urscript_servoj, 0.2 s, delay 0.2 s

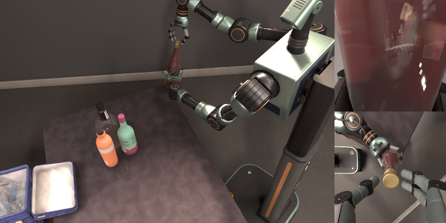R joints 79 -19 38 7 -111 16, 672 2 327, 5 20 -98, 99 8 7, 39, tips 0 -29 145, 12 27 146, -12 28 146. L joints 24 -8 64 -104 41 -6, 715 13 126, 72 -69 -10, 69 70 18, 24, tips 0 25 143, 12 -16 143, -12 -16 143. Torso joints 788. Camera -261 962 1235, 50 -45 -74, -72 -69 -7
servoj([1.3800, -0.3336, 0.6639, 0.1183, -1.9331, 0.2844]) # right
rq_move(176) # right
set_thumb([0.000, -0.029, 0.145]) # right
set_index([0.012, 0.027, 0.146]) # right
set_middle([-0.012, 0.028, 0.146]) # right
servoj([0.4235, -0.1327, 1.1183, -1.8108, 0.7079, -0.1122]) # left
rq_move(206) # left
set_thumb([0.000, 0.025, 0.143]) # left
set_index([0.012, -0.016, 0.143]) # left
set_middle([-0.012, -0.016, 0.143]) # left
set_torso([0.788])

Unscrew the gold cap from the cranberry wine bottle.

servoj([1.3758, -0.3331, 0.6726, 0.1229, -1.9366, 0.2872]) # right
rq_move(193) # right
set_thumb([0.000, -0.025, 0.145]) # right
set_index([0.012, 0.023, 0.146]) # right
set_middle([-0.012, 0.024, 0.146]) # right
servoj([0.4213, -0.1342, 1.1366, -1.8524, 0.7131, -0.0732]) # left
rq_move(237) # left
set_thumb([0.000, -0.004, 0.129]) # left
set_index([0.012, -0.003, 0.140]) # left
set_middle([-0.012, -0.002, 0.139]) # left
